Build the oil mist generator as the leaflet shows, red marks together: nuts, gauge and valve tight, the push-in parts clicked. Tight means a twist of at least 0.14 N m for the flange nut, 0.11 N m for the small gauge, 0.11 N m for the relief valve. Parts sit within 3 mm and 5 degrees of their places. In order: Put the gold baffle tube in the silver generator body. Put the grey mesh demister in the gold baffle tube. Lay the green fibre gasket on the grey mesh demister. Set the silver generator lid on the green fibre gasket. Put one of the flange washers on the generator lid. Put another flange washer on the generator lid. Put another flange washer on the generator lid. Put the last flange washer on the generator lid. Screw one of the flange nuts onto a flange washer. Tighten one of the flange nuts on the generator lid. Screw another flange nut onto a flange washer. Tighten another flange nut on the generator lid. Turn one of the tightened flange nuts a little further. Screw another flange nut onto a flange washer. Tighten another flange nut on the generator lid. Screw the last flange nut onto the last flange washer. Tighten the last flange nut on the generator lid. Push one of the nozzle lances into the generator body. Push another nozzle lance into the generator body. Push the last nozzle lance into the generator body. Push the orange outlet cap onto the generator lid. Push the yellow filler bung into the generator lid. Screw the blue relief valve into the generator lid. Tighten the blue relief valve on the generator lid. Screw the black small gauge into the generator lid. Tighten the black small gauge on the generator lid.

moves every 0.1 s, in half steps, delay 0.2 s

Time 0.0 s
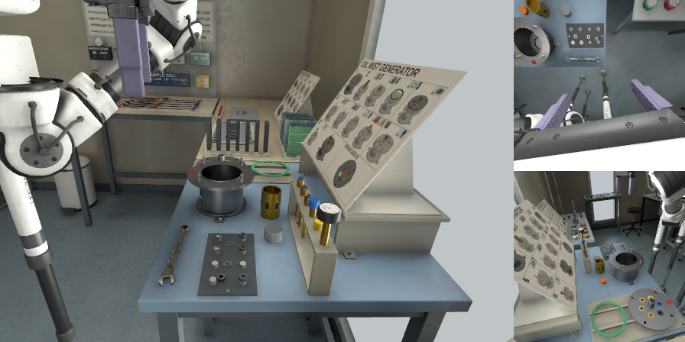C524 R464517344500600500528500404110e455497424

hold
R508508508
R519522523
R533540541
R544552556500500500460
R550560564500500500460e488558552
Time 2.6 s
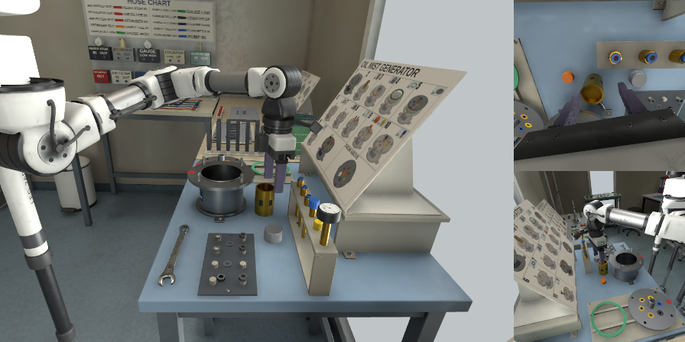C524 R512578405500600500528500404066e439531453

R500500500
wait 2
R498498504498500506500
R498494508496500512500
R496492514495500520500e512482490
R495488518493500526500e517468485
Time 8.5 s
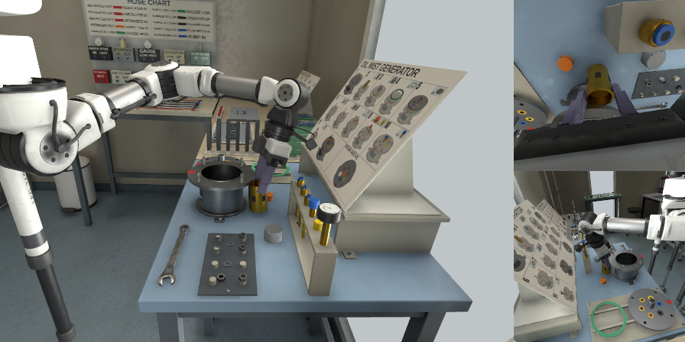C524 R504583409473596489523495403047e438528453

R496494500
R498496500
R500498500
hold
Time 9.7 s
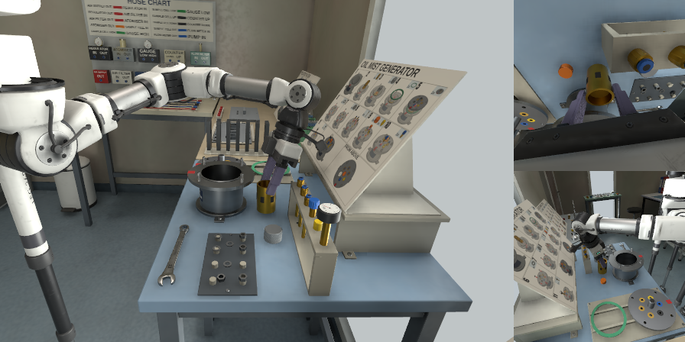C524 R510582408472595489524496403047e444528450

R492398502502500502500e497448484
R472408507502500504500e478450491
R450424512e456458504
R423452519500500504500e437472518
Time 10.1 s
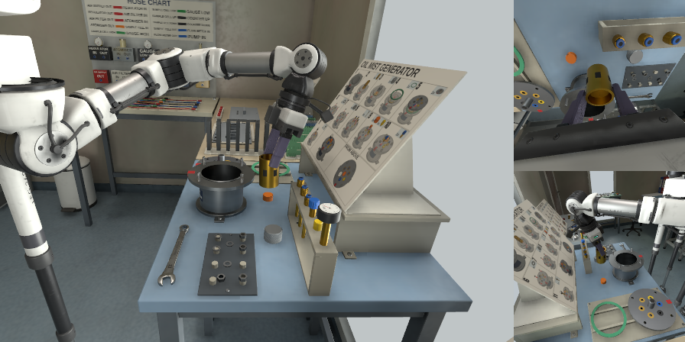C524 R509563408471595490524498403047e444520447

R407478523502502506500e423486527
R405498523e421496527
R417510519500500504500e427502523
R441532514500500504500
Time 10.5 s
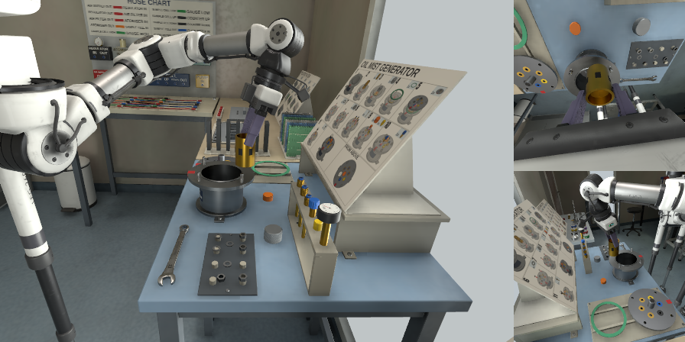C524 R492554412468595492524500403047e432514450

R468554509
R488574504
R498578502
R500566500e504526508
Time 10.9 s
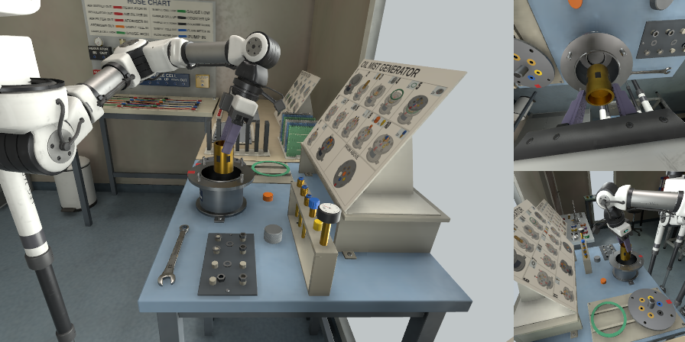C524 R482563414467594492524500403047e420516454

R500546500
R500522500
R500506500500500500500
hold
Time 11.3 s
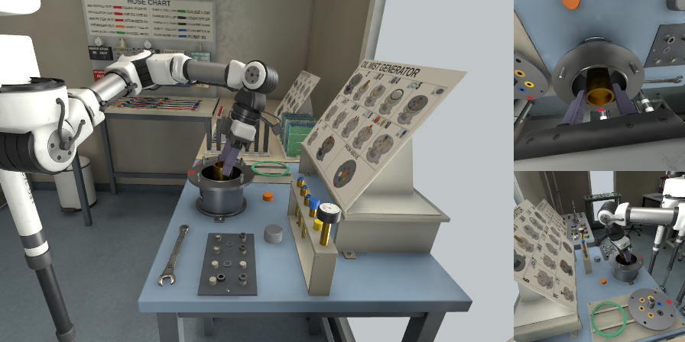C524 R482575414467594492524500403047e421522457

hold
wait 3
R496518498
R494536498
R494540500
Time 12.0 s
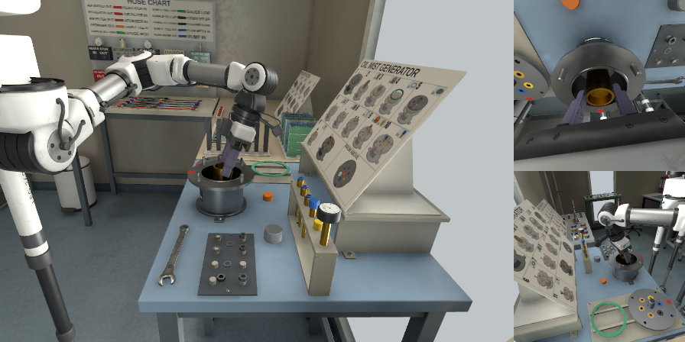C524 R482575414467594492524500403047e421523457

R498528500
R500514500
R500504498
hold
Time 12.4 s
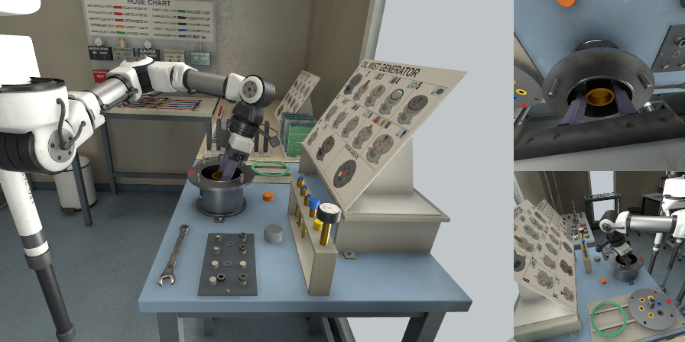C524 R481583414466594492524500403047e420527458

hold
R500500500500500500510
R500500500500500500509
hold
hold
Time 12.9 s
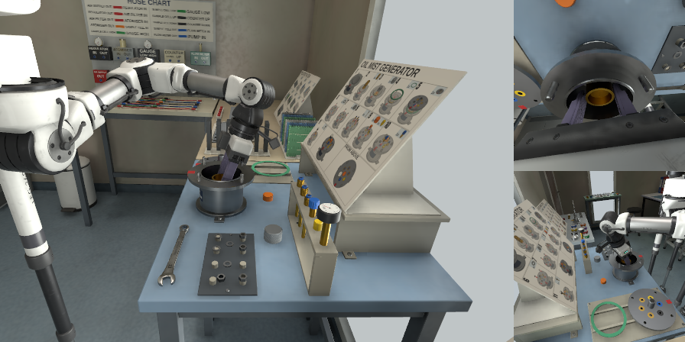C524 R481583414467594492524500403047e420527458

hold
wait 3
R504490502
R508478502
R512464502
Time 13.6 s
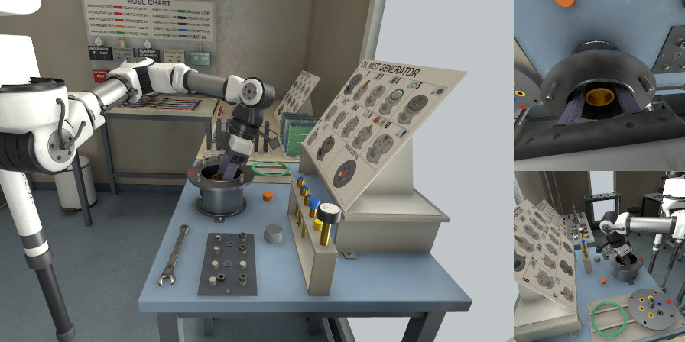C524 R481583414467594492524500403056e420527458

R516452503
R518438497500502498500
R519432485500504494500e513462484
R531448463502506488500
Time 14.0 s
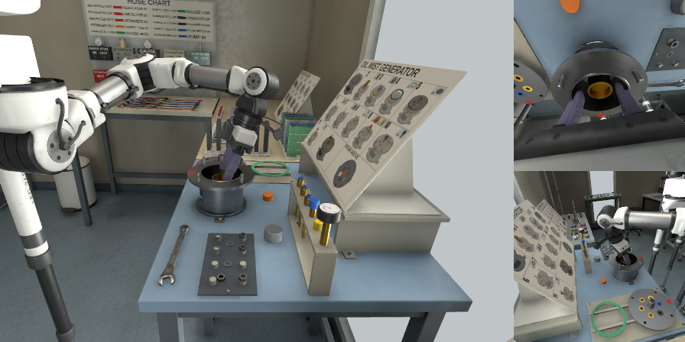C524 R483576415467594492524500403056e422524457

R548474442503508482500
R561498426503510482500
R565512422503510482497
R565520420503508482500e567496470
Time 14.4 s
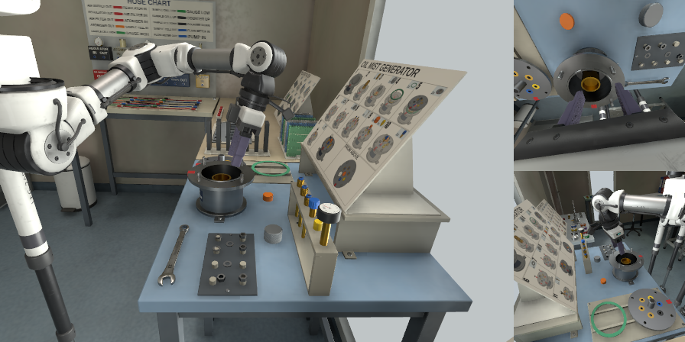C524 R490566408474596495520500402056e427518453

R563526420501508480500e561498470
R561540424501510478500
R554556434503510480500
R540570453503508484500
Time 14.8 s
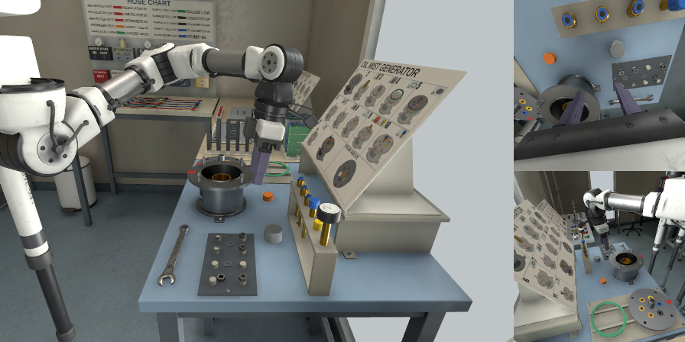C524 R503569391486599498513500401056e442517447

R523576471500506488500
R510566486
R504546496500502496500
R500524500500500496500
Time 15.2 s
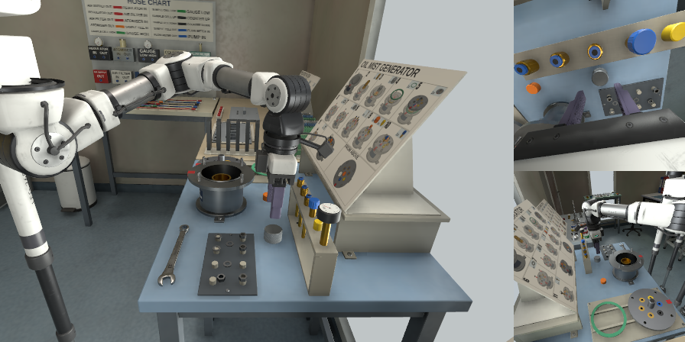C524 R512583381498600500507500400053e451523444

hold
hold
hold
hold
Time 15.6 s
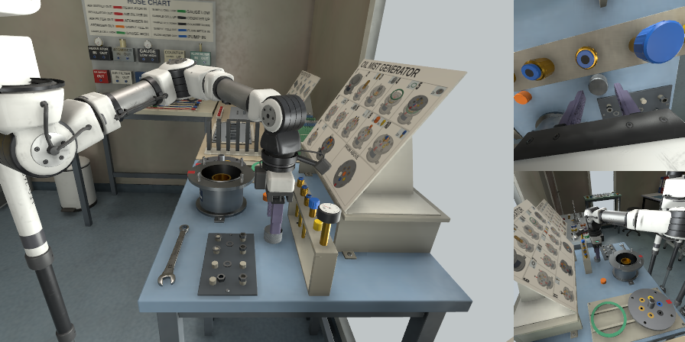C524 R513589380500600500506500400053e451526444

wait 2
R504514502
R506526502
R504530502
R502524500
R500514500
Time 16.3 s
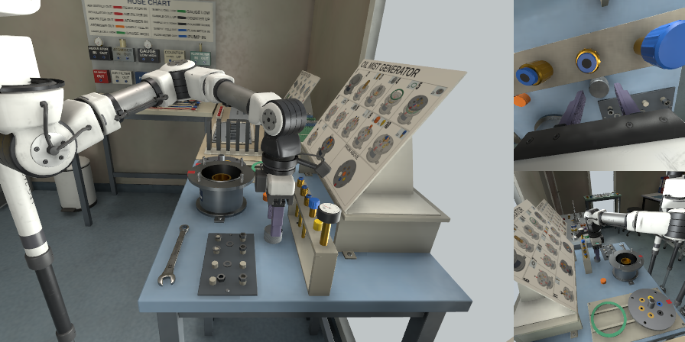C524 R513592380500600500507500400053e452527444

hold
hold
R500500500500502500497
hold
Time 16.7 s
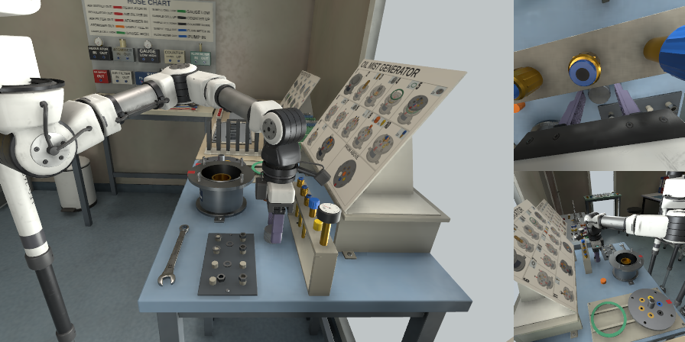C524 R513595380500600500507500400053e452529445

R500500500500500500500
hold
hold
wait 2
R500500500500500500497
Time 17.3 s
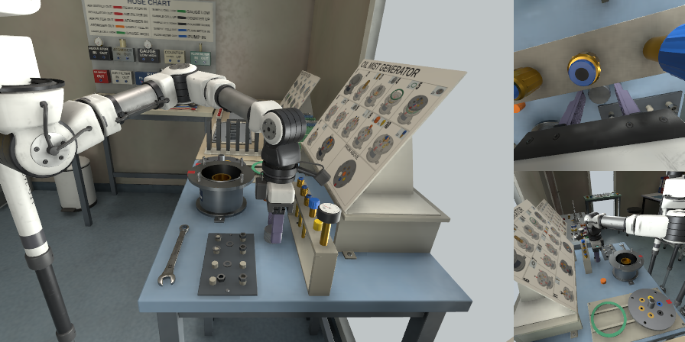C524 R513595380500600500506500400053e452529445

hold
R500500500500500500497
hold
R500500500500500500497
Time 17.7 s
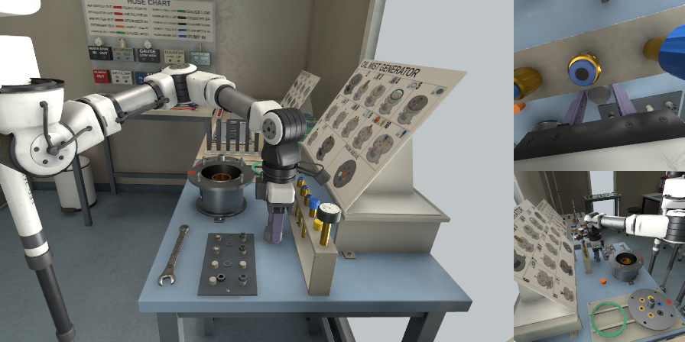C524 R513595380500600500506500400047e452529445

hold
R500500500500500500497
hold
R500500500500500500497
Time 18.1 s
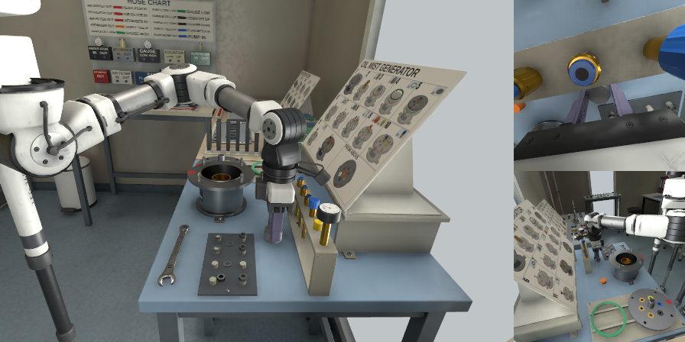C524 R513595380500600500506500400041e452529445

hold
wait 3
R500476500
R500448500
R500418502
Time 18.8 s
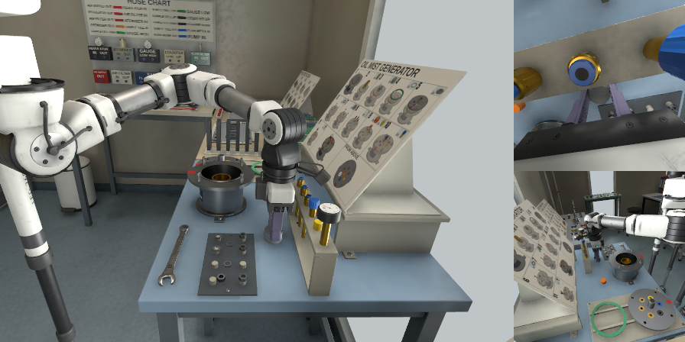C524 R513595380500600500506500400037e452529445

R496402506
R483398519
R467406535
R448430554
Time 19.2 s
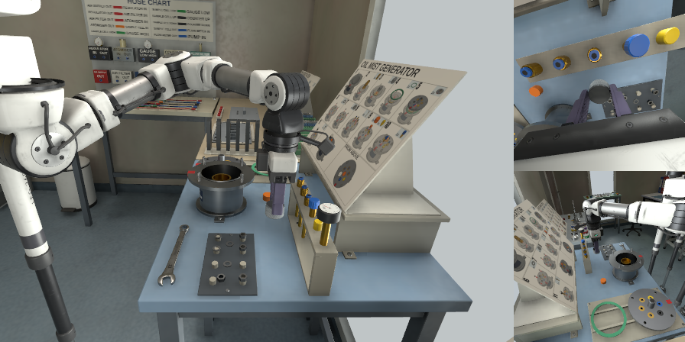C524 R513577381500600500506500400037e450522444

R433454572
R427476580e398498543
R425486581
R423492581
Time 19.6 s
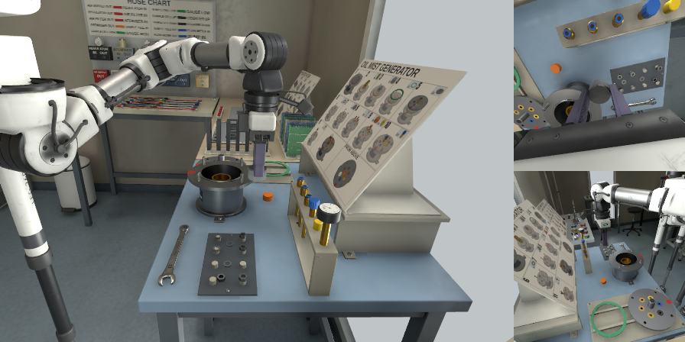C524 R501564394500600500506500400037e436516449

R425496579
R440516564
R458536547
R479546523
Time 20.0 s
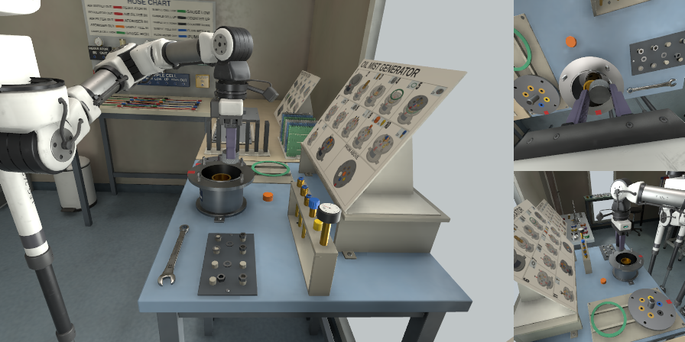C524 R485562410501600500506500400037e414519457

R494542508
R500526500
R500510500
hold
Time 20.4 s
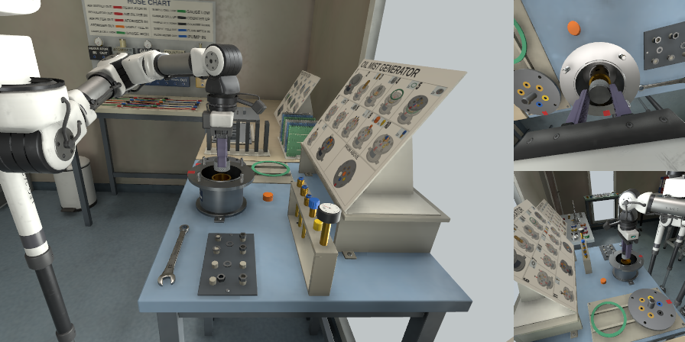C524 R481571414500600500506500400037e405525459

hold
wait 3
R498512500
R496522498
R496528498
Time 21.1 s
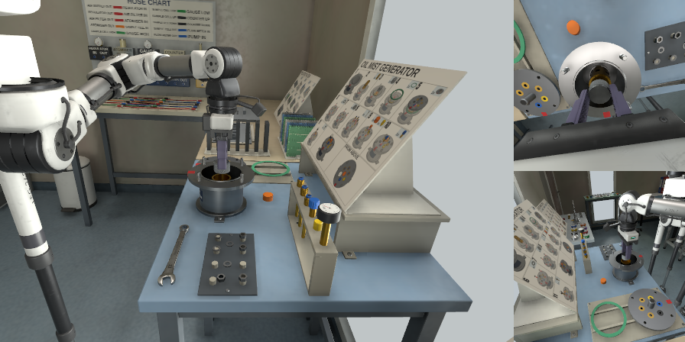C524 R481571414500600500506500400037e405526460

R498526500
R500524500
R500522500e500504500
hold
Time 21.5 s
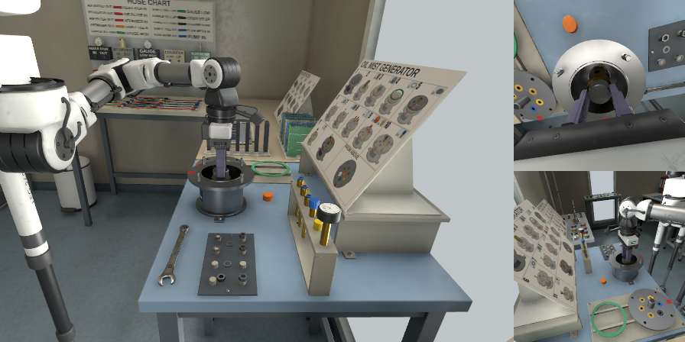C524 R481577414500600500506500400037e405529460

R500504500
hold
hold
R500500500500500500509
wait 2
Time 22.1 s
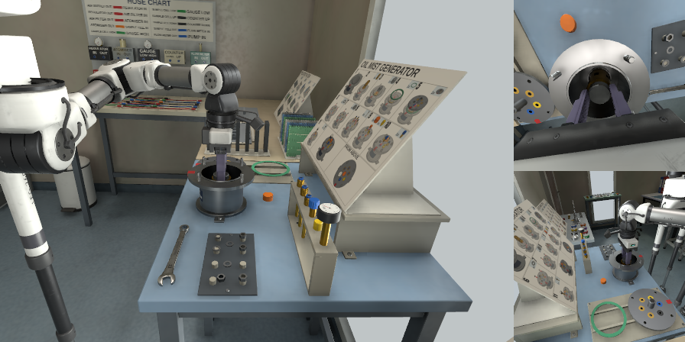C524 R481579414500600500506500400037e405529460

hold
hold
hold
R500480500
R500460502
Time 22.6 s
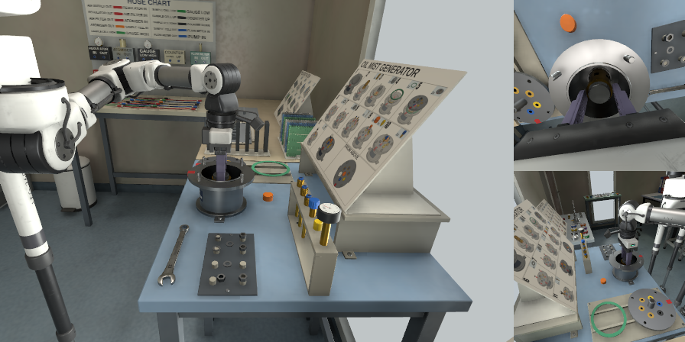C524 R481579414500600500506500400046e405529460

R506448508
R515450519
R535468539
R552488558500500502497
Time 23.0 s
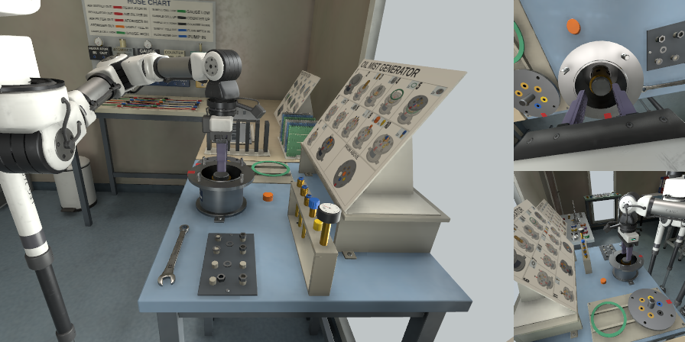C524 R481571415500600500506500400046e405526460

R562498572
R565500578500500500500
R567500580
R567502580
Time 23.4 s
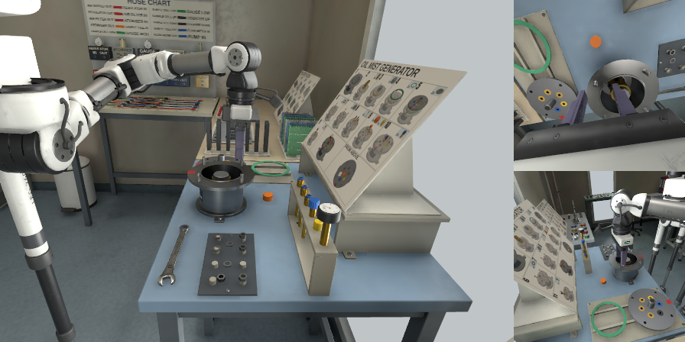C524 R492568428499600500506500400046e410526459

R567508578502500498497
R565516578
R560538570502500500497
R548562556
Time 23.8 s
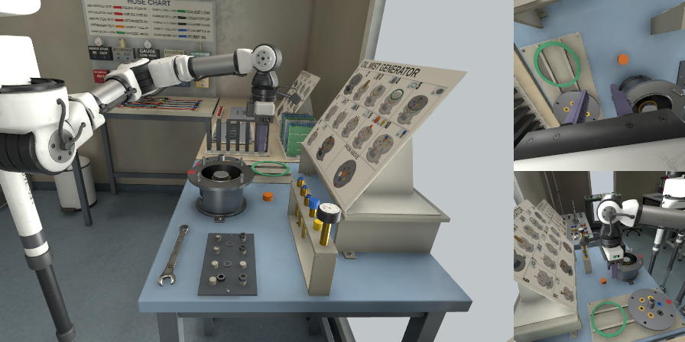C524 R506569445500600499506499400040e419528458

R531580535500500498497
R515584519
R506568508502500498497
R502546502
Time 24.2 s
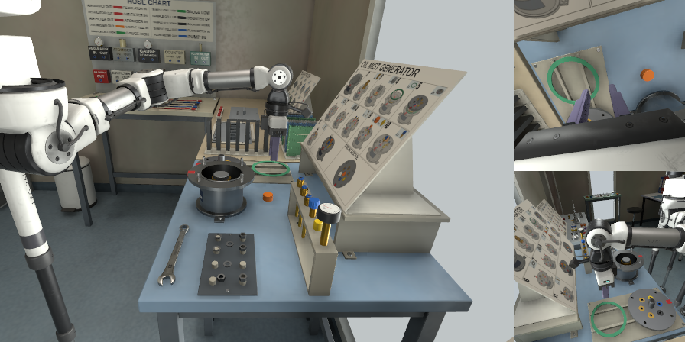C524 R515582455500600499506499400034e427534458

R500524500500500500497
R500508500500500500500
R500500500500500500497
hold
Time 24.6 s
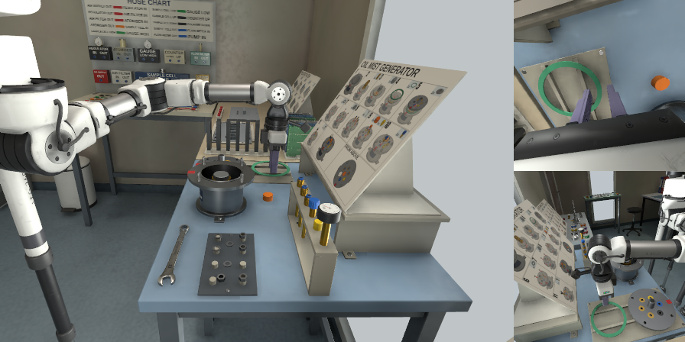C524 R515590455500600499506499400028e427539459

hold
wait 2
R500512500
R500522500
R500524500502500500500
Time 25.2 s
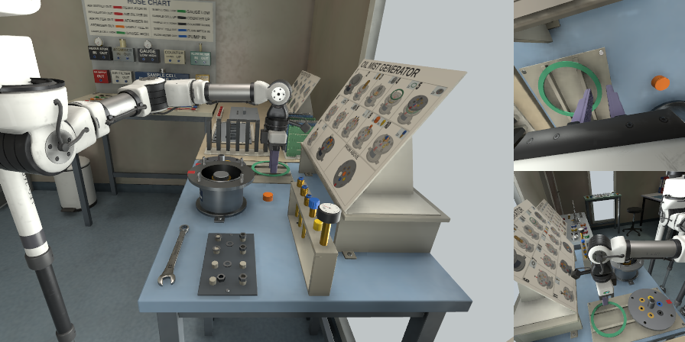C524 R515590455500600499506499400025e427539459

R500520500
hold
R500504500
hold
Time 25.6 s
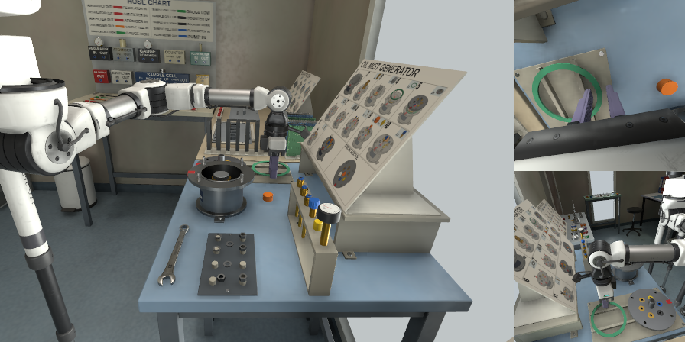C524 R515595455500600500506500400025e426541459

R500500500500500498497
hold
hold
R500500502500500500497
hold
